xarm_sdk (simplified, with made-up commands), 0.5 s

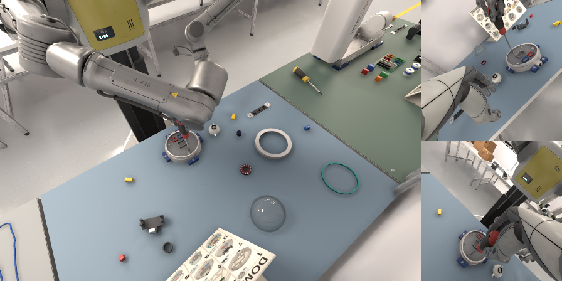R 594 2 199, 0 -1 -100, -98 -22 1, 26, tips 15 28 134, 25 69 135, 7 71 135, -11 65 132. L 432 193 94, 0 0 -100, -98 20 0, 42, tips 14 -22 134, 26 -80 135, 7 -80 135, -11 -44 71. Base. Camera 1014 -154 705, -50 31 -81, 57 82 -4
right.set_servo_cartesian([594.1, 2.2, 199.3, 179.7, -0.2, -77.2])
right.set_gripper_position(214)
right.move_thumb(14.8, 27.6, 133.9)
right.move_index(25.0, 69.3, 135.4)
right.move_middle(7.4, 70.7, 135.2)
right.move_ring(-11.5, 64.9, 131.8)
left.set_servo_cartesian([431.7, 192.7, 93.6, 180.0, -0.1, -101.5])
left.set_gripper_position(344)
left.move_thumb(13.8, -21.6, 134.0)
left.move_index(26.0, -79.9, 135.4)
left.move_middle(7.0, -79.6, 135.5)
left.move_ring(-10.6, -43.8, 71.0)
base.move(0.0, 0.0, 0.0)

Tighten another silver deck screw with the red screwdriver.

right.set_servo_cartesian([593.9, 0.9, 198.4, 179.7, -0.2, -87.3])
right.set_gripper_position(90)
right.move_thumb(7.8, 45.8, 128.1)
right.move_index(23.4, 58.3, 132.3)
right.move_middle(7.4, 65.5, 133.8)
left.set_servo_cartesian([431.9, 192.3, 93.6, 180.0, 0.0, -101.5])
left.set_gripper_position(343)
left.move_thumb(14.0, -21.6, 134.1)
left.move_index(26.0, -79.4, 135.3)
left.move_middle(7.0, -79.1, 135.4)
left.move_ring(-10.7, -43.8, 71.1)
base.move(0.0, 0.1, 0.0)
